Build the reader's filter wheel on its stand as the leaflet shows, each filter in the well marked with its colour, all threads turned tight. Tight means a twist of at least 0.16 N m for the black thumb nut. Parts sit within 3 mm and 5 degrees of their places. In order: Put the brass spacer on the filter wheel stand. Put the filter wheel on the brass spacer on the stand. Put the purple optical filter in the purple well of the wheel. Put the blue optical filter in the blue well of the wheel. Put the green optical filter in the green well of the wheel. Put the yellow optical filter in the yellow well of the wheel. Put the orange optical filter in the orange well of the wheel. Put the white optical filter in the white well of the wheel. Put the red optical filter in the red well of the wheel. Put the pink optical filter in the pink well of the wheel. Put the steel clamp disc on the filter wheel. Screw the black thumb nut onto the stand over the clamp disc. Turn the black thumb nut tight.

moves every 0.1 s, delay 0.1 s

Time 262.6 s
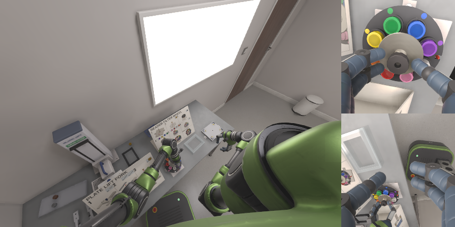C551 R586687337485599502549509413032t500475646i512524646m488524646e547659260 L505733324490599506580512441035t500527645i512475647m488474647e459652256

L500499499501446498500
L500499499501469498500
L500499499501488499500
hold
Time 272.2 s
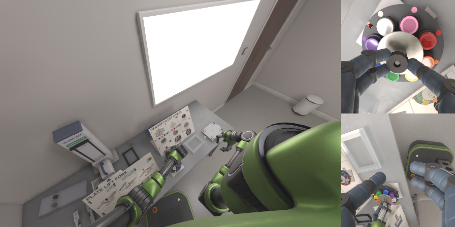C551 R586687337485599502549509413032t500475646i512524646m488524646e547659260 L504734324510599494414512549020t500520645i512482646m488483646e463653251

L500499499502533500500
Li500510497m500503499
L498500497501505500500
hold
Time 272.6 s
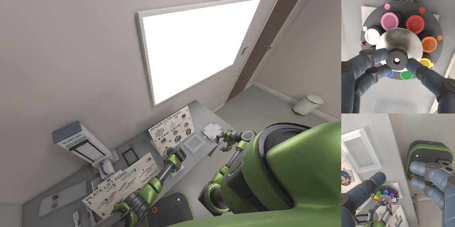C551 R586688337485599502549509413032t500475646i512524646m488524646e546659260 L504733325506599492439510578019t500518645i512480647m488485646e461654248

L497500497
hold
L497500497500504500500t500485493i500517494m500508497
L498500497500512499500t500476488i500524490m500515494
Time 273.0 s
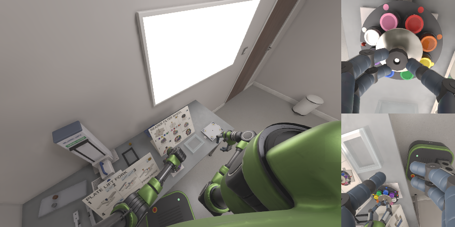C551 R586687337485599502549509413032t500475646i512524646m488524646e546659260 L504733325506600493439510579019t500518645i512480647m488484646e461654248

L498500497500519499500t500474487i500526489m500517493
L498499496500523500500
L498499496500525500500
L498500496500526500500
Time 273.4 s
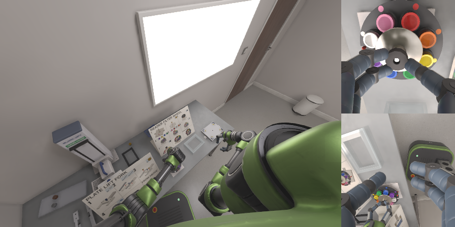C551 R586688337485599502549509413032t500475646i512524646m488524646e546659259 L504733325505600492455510589017t500517644i512479647m488487645e459655246

L497500496500522500500i500528488m500513494
L497500496500515500500
hold
hold
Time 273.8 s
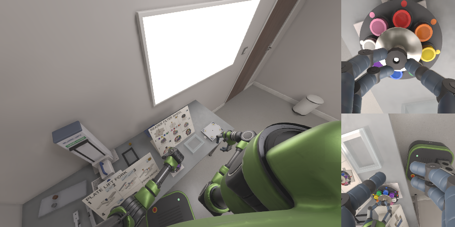C551 R586688337485599502549509413032t500475646i512524646m488524646e546659259 L505733325503600491474509596017t500517644i512478647m488488645e458655245

L496500496i500530487m500511496
hold
L496500496499502500500
L496500496499508500500
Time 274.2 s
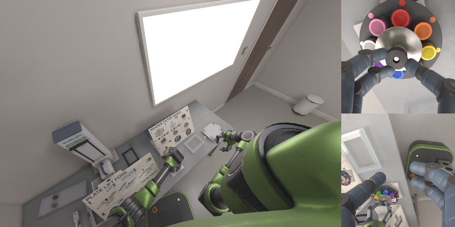C551 R586688337485599502549509413032t500475646i512524646m488524646e546659259 L505733325503600491476509597016t500517644i512478647m488489645e457655245

L496500495499515500500
L496500495500521500500
L496500495500523500500t500476488i500530486m500508496
L495500496500517500500
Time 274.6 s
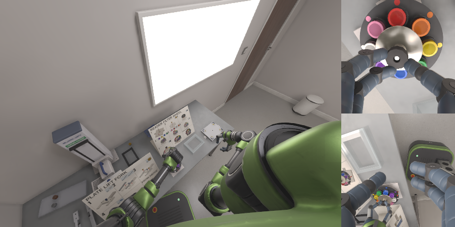C551 R586688337485599502549509413032t500475646i512524646m488524646e546659259 L505733324501600490494510599014t500516644i512479647m488492644e456656244

L495500496i500530486m500505497
hold
hold
Lm500503498
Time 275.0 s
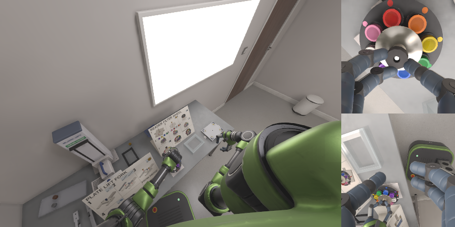C551 R586688337485599502549509413032t500475646i512524646m488524646e546659259 L505734324500600491502509600014t500517644i512478647m488492644e455656243

hold
Lt500488495i500516494m500501499
Lt500501500i500501500m500501500
Lt500501500i500499500m500499500
Lt500502500i500498500m500497500
Lt500502500i500496500m500495500
Lt500508500i500493499m500484501
Lt500510501i500496500m500479502
Lm500478502
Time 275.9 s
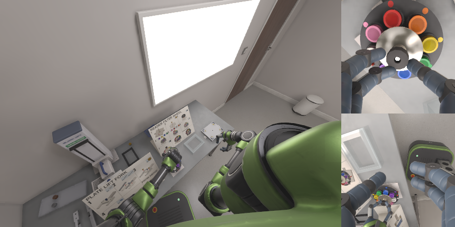C551 R586688337485599502549509413032t500475646i512524646m488524646e546659260 L505734324500600490502510600027t500523644i512473647m488485644e455656243

L499499499500500499500t500503501i500501500m500488501
Lm500498501
Lm500503501
hold
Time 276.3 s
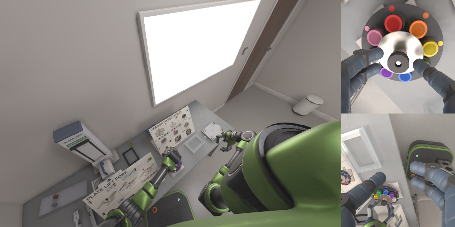C551 R587687337485599502549509413032t500475646i512524646m488524646e547659260 L505734324500600490503510599040t500528645i512473647m488470646e456656243

hold
hold
hold
L499486498t500509501i500491500m500492500
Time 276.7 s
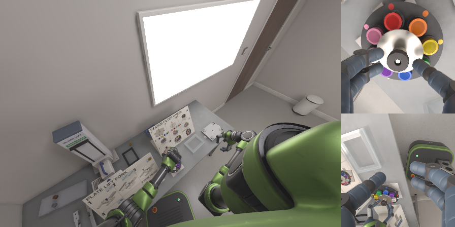C551 R586687337485599502549509413032t500475646i512524646m488524646e547659260 L505734324501600490503510599038t500528645i512473647m488473647e456656243

L500473496500500501500t500517501i500483500m500483500
L504460486502502505500t500519500i500481500m500481500
L505456473504503509500
L496457457506502508500
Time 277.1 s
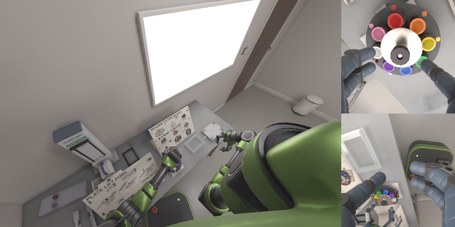C551 R586688337485599502549509413032t500475646i512524646m488524646e547659260 L505726322498600491503509600072t500545646i512457647m488457647e455657240

L481460445505501504500
L466466440504499499500
L457471441503498495500
L457477447503498494500
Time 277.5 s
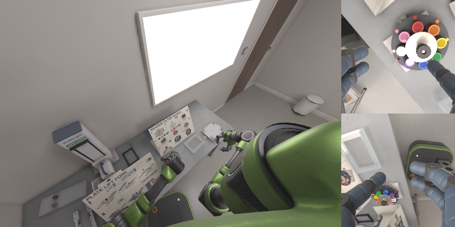C551 R586687337484599502549509413032t500475646i512524646m488524646e546659260 L499713307494600497504503600079t500549645i512453647m488453647e442659224

L462483456502499494500
L474490470
L486495484501500498500
hold
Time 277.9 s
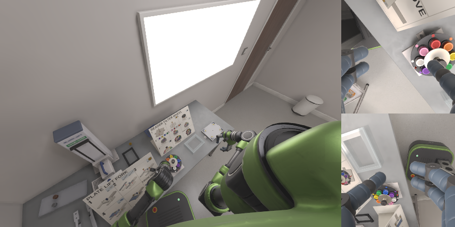C550 R587687337485599502549509413032t500475646i512524646m488524646e547659261 L489708294500600500503500600079t500549645i512453647m488453647e432657212

hold
hold
hold
hold
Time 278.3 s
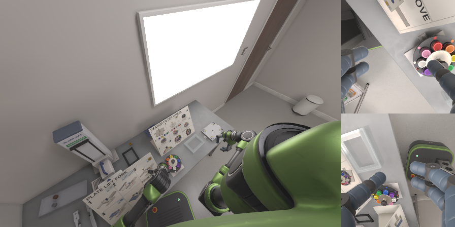C551 R586687337485599502549509413032t500475646i512524646m488524646e547659260 L488708293500600500503500600079t500549645i512453647m488453647e431657211

hold
hold
hold
hold
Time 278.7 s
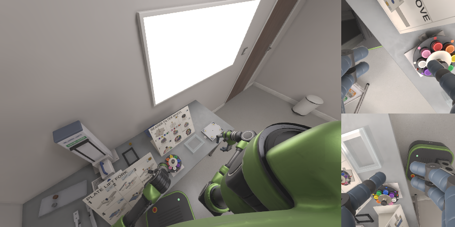C551 R586687337485599502549509413032t500475646i512524646m488524646e547659260 L488708293500600500503500600079t500549645i512453647m488453647e431657211

hold
hold
hold
hold
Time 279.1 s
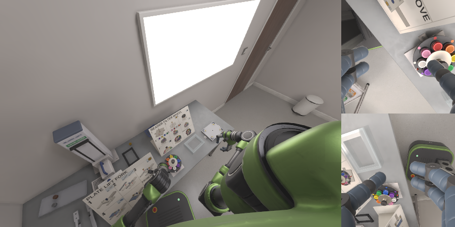C551 R586687337485599502549509413032t500475646i512524646m488524646e547659260 L488708293500600500503500600079t500549645i512453647m488453647e431657211

hold
hold
hold
hold
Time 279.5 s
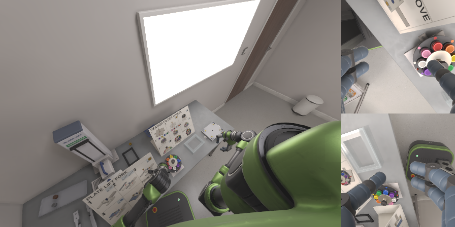C551 R586687337485599502549509413032t500475646i512524646m488524646e547659260 L488708293500600500503500600079t500549645i512453647m488453647e431657211

done
